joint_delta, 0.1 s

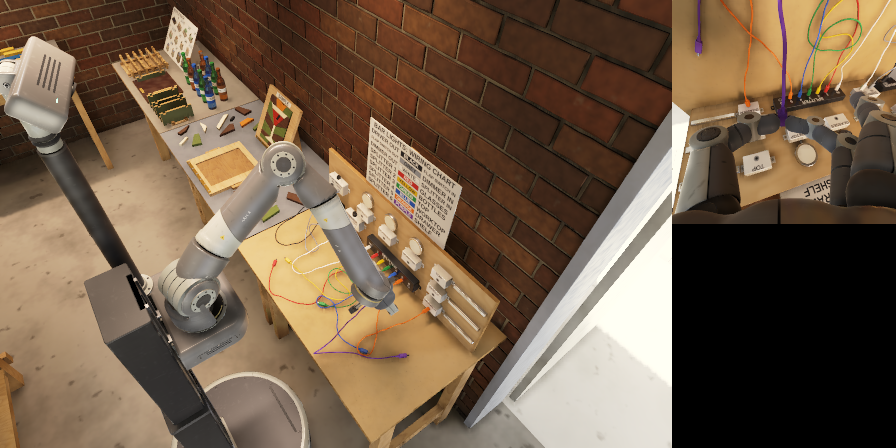R joints -11 49 -49 119 -65 -70 10, 581 -154 1089, 45 28 -85, -2 95 31, 5, tips 0 -17 158, 30 94 176, 0 11 160, -30 94 176. Torso joints 987. Base. Camera 19 -713 2280, 38 56 -74, 83 -56 0

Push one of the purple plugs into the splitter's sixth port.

R503582537421489512513495t500516489m500477485r500499501 B500500500
